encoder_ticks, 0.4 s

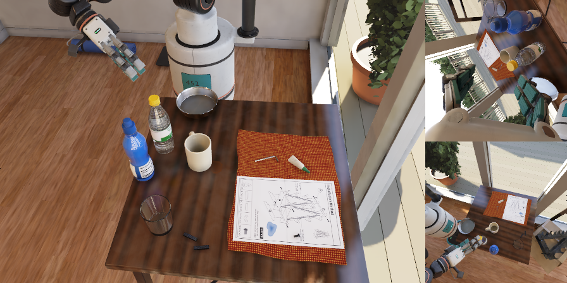R joints 28 12 124 50 94 27, 552 -55 303, 29 71 -65, -68 -33 -66, 96. Torso joints 231. Camera 1258 294 853, -65 -14 -75, -16 99 -5
2361,2181,3456,2612,3118,2354,96,231

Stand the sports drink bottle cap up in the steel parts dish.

2321,2188,3424,2521,3066,2206,96,231
